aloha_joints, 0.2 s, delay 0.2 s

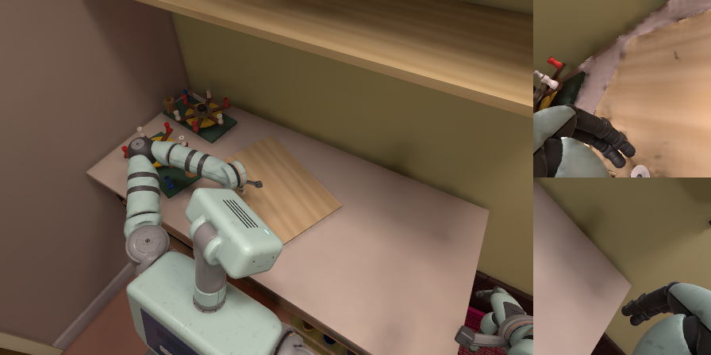R joints -66 89 133 104 156 -124 59, 324 -457 331, 0 0 -100, 100 0 0, 81, tips 13 -10 103, 18 89 104, 3 90 105. L joints 102 74 -73 132 111 -127 159, 501 216 60, 0 0 -100, -81 -59 0, 32, tips 12 -17 105, 20 -62 106, 6 -61 106. Torso joints 112. Base. Camera 25 -220 919, 51 35 -79, 53 -84 -3
[1.787, 1.295, -1.267, 2.295, 1.943, -2.221, 2.777, 0.40, 0.012, -0.017, 0.105, 0.020, -0.062, 0.106, 0.006, -0.061, 0.106, -1.145, 1.547, 2.326, 1.808, 2.717, -2.160, 1.030, 1.00, 0.013, -0.010, 0.103, 0.018, 0.089, 0.104, 0.003, 0.090, 0.105, 0.112, 0.000, 0.000, 0.000]

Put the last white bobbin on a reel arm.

[1.758, 1.288, -1.274, 2.303, 1.898, -2.207, 2.785, 0.40, 0.012, -0.016, 0.105, 0.020, -0.061, 0.106, 0.006, -0.062, 0.106, -1.145, 1.547, 2.326, 1.808, 2.717, -2.160, 1.030, 1.00, 0.013, -0.010, 0.103, 0.018, 0.089, 0.104, 0.003, 0.090, 0.105, 0.112, 0.000, 0.000, 0.000]
